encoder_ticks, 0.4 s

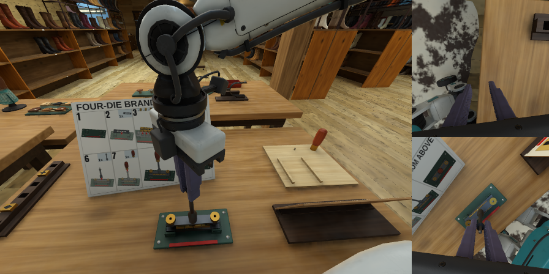R joints 150 20 -125 116 -39 67 139, 333 -80 175, 0 0 -100, -96 -29 0, 17. L joints 111 75 -97 127 102 -97 -45, 340 310 98, 0 0 -100, 99 -13 0, 38. Torso joints 240. Base. Head -24 36. Camera 150 -35 444, 74 -33 -59, -41 -91 0
3757,2281,626,3366,1603,2812,3631,17,3307,2900,942,3498,3207,947,1539,38,240,0,0,2048,1775,2458

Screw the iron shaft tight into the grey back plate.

3762,2278,621,3366,1609,2809,3656,28,3307,2900,942,3498,3207,947,1539,38,239,0,0,2048,1777,2458
